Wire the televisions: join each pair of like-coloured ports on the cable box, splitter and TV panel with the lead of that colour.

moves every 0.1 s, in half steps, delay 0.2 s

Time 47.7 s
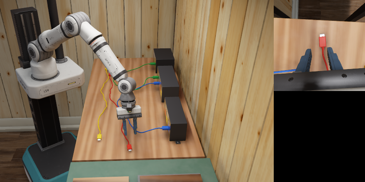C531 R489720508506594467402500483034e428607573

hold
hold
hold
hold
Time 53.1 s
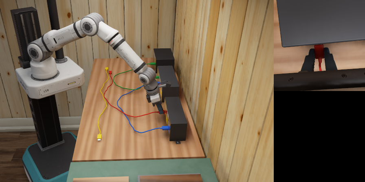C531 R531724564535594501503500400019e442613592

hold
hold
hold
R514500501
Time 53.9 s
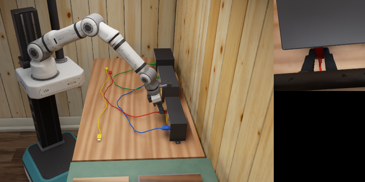C531 R531724564534594501504500400019e443613592

hold
hold
R498496499
R494482500
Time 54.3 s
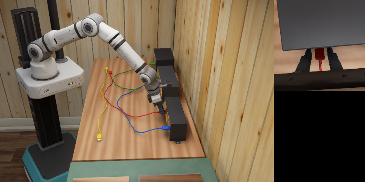C531 R531724564535594501504500400034e443613592

R486464503
R469444524500494500500
R453436550500486500500
R441452580500476500500
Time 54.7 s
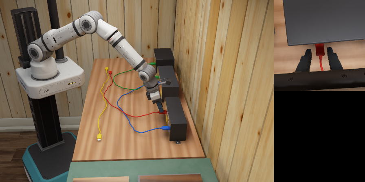C531 R529719565535594501504500400034e441610592

R437480602500468500500
R438498611500462500500
R437502613500460500500
R435502612501458503500
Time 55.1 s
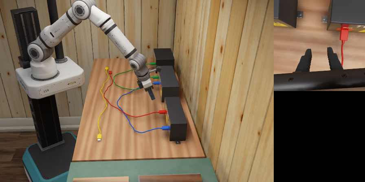C531 R517711584534594508524499403034e433595600

R435502612501458503500
R436502610502460501500
R436502610502460501500
R436502610502458501500
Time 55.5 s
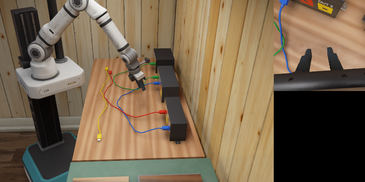C531 R503711609530594518553499415034e427587610

R436502610500458500500
R436502610499460502500
R436502610501460503500
R436502610502460501500
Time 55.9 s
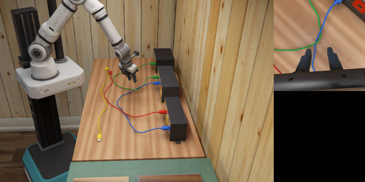C531 R489712633523594526576499435034e423582620

R436502608502460501500
R434502609500460500500
R435502608500460500500
R435502608502460501500
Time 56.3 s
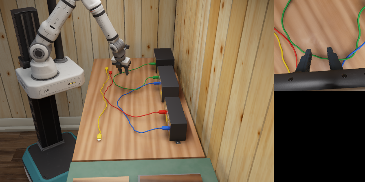C531 R473713660513594532593500464034e419578635

R436504608502460501500
R437510606499460502500
R439520603499464502500
R446532589502474501500
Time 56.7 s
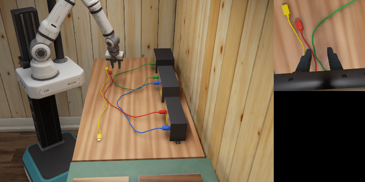C531 R461714681504594534600500490034e416578644

R458540569502486501500
R474536544502494501500
R487526523
R495514509
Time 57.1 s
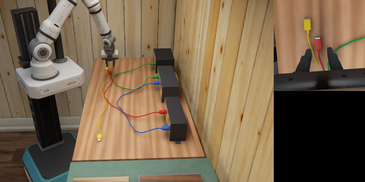C531 R450721699497594533600500507034e416582657

hold
hold
hold
R502510501500500500492
R504524501
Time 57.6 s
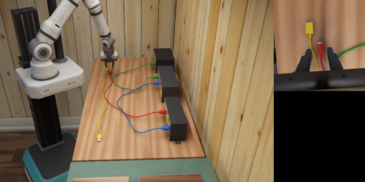C531 R449724701497594534600500508034e417585661

R504536501500498500500
R502540501
R500534500
R500524500
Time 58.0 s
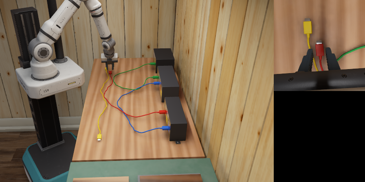C531 R450728702497594534600500508026e421588662

hold
hold
R500500500
R500502500500500500473
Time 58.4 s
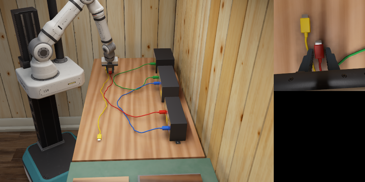C531 R450734702497594534600500509026e424592664

hold
hold
hold
hold
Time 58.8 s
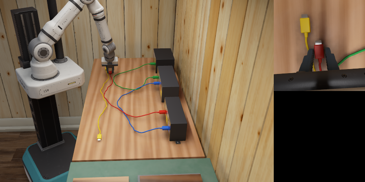C531 R450734702497594534600500509021e424592664

hold
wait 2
R502482501
R505458498499504497500
R515428484500516500500
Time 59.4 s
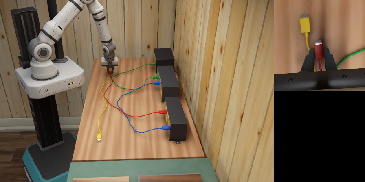C531 R450734702497594534600501509019e424592664

R529410469500530500500
R552420443500546500500
R574442421500556500500
R585468409500560500500
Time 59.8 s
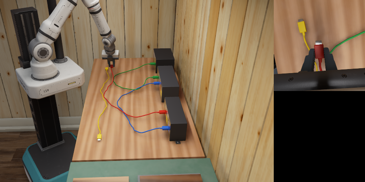C531 R455717697503594534600500492019e416582657

R588486406500560500500
R589498404498560499500
R588504401498560499500
R588508401498560499500
